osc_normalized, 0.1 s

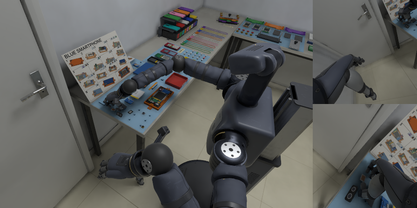R 668 4 11, 0 0 -100, 100 -2 0, 20, tips 17 23 106, 17 71 108, 6 44 74, -10 40 66, -21 39 60. L 365 405 219, 0 0 -100, -100 0 0, 96, tips 15 12 123, 21 -106 124, 4 -106 125, -13 -107 122, -28 -104 102. Base. Camera 203 635 800, 23 -68 -69, -93 -37 7

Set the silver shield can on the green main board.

[-0.003, -0.001, -0.006, 0.000, 0.000, 0.000, 0.74, 0.000, 0.000, 0.000, 0.000, 0.000, 0.000, 0.000, 0.000, 0.000, 0.000, 0.000, 0.000, 0.000, 0.000, 0.000, 0.000, 0.000, 0.000, 0.000, 0.000, 0.000, -1.00, 0.000, 0.000, 0.000, 0.000, 0.000, 0.000, 0.000, 0.000, 0.000, 0.000, 0.000, 0.000, 0.000, 0.000, 0.000, 0.000, 0.000, 0.000]
